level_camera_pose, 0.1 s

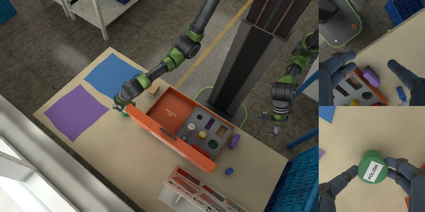R -182 1120 554, 0 100 0, 100 0 5, 44, tips 0 -31 145, 12 30 146, -12 31 147. L 544 1013 414, 0 100 0, 22 0 -98, 55, tips 0 37 146, 12 -35 146, -12 -35 147. Base. Camera 1964, 1 89 46, 100 -1 0
R454780389500600500600500505044t500500500i500500500m500500500 L636753354500600500522500402055t500500500i500500500m500500500 B500500500

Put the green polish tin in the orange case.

R454778388500600500600500505029t500513497i500490498m500488498
